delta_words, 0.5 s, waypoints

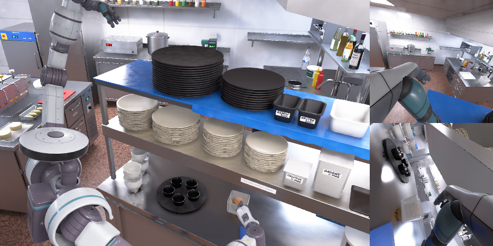R 355 1190 1107, 42 62 66, -48 -47 75, 85, tips 21 -14 152, 21 130 153, 9 54 93. L -386 305 1674, 63 78 0, -1 1 -100, 119, tips 21 14 152, 30 -130 154, 6 -130 154. Camera 1327, 1 49 87, 100 -1 0

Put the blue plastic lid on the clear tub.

R right 16 down 16 near 37 tipnear 10 ccw 30 tipright 14 close 1t500500500i500500500m500500500 L right 0
